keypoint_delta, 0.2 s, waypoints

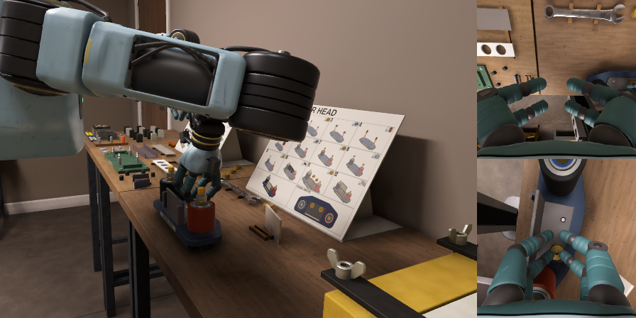R -92 260 779, -20 95 25, 77 0 63, 7, tips 19 -11 131, 19 11 131, -19 11 131, -19 -12 131. L -150 128 1058, 0 100 -1, 48 -1 -88, 24, tips 19 20 109, 19 -20 109, -19 -19 109, -19 20 109. Base. Camera 334, 1 21 98, 100 -3 0

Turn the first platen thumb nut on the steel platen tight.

R488505501538504520541504492t500500500i500500500m500500501r500500501 L500500501503501496498501503t500500500i500500500m500500500r500500500 B500500500
